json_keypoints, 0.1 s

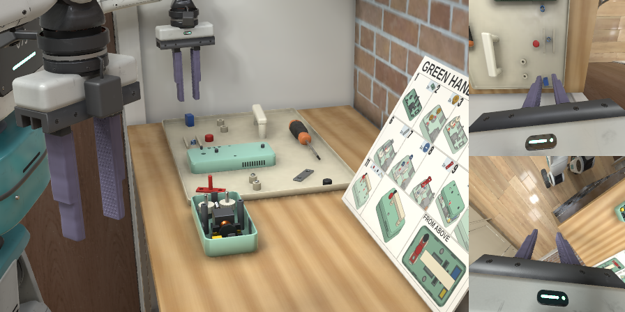R 323 -330 236, 0 0 -100, 52 85 0, 49. L 301 631 92, 0 -1 -100, -93 -38 1, 26. Base. Camera 529 -1031 574, -7 93 -36, 100 6 -3
{"right": {"points": [322.9, -330.3, 356.5, 304.8, -359.7, 236.5, 340.8, -301.0, 236.4]}, "left": {"points": [301.4, 632.9, 212.3, 279.7, 622.5, 92.5, 322.3, 639.9, 92.1]}, "base": [0.0, 0.0, 0.000]}

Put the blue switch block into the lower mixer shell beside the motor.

{"left": {"points": [297.6, 660.3, 204.4, 276.8, 650.1, 84.4, 317.9, 670.6, 84.4]}}
